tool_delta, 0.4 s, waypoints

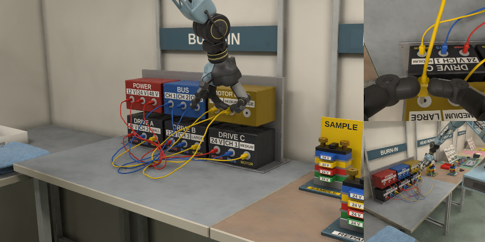R 142 262 1433, 22 92 32, -73 -7 68, 7, tips 0 -17 157, 30 125 157, 0 13 159, -30 126 156. Camera 1330, -1 20 98, 100 3 0

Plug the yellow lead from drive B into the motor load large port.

R491501533498500495493t500517490i500501500m500473482r500500501
